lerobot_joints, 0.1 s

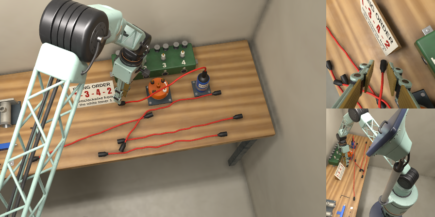R joints -28 58 95 12 46 -93, 645 387 82, -34 -1 -94, 88 35 -32, 38. Torso joints 258. Base. Camera 405 -203 1438, 23 29 -93, 77 -64 0
{"j1.pos": -28.1, "j2.pos": 57.6, "j3.pos": 95.1, "j4.pos": 12.3, "j5.pos": 46.2, "j6.pos": -92.7, "grip.pos": 21, "t1.pos": 258.4, "forward.pos": 0.0, "left.pos": 0.0, "turn_left.pos": 0.0}

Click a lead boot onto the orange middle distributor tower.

{"j1.pos": -28.1, "j2.pos": 58.5, "j3.pos": 95.8, "j4.pos": 13.2, "j5.pos": 43.8, "j6.pos": -94.3, "grip.pos": 21, "t1.pos": 258.3, "forward.pos": 0.0, "left.pos": 0.1, "turn_left.pos": 0.0}
